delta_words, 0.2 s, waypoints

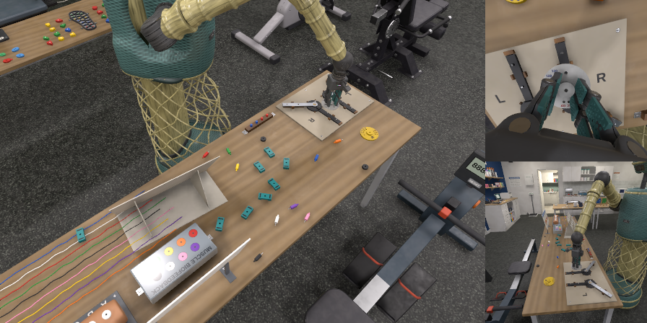R 443 1125 1250, 0 100 0, -98 0 -21, 27. Base. Camera 1232, 0 79 61, 100 0 0

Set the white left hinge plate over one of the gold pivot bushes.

R up 1 near 1 tipaway 0 close 27 B500500576
